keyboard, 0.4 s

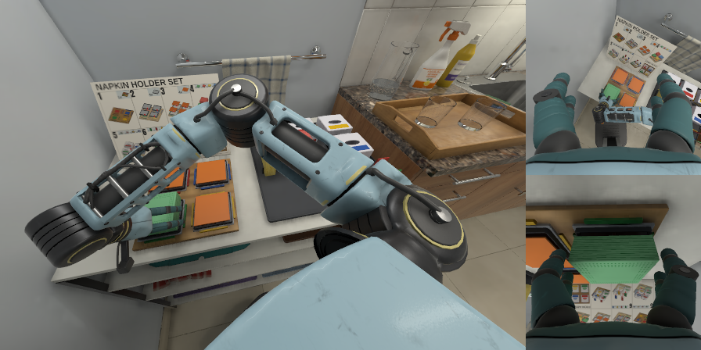R -292 430 216, -11 85 51, -98 0 -20, 112, tips 18 -70 129, 19 70 129, -19 70 129, -19 -70 129. L -283 -108 195, -37 77 52, 77 -6 63, 112, tips 19 66 131, 19 -66 131, -19 -66 131, -19 66 131. Base. Head -41 49. Camera 502, 0 75 66, 100 0 0

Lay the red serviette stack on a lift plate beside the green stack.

R> d43 r48 w27 k10 e8 j7 thumb 0 -1 -1 index 0 1 0 middle 0 1 -1 ring 0 -1 0
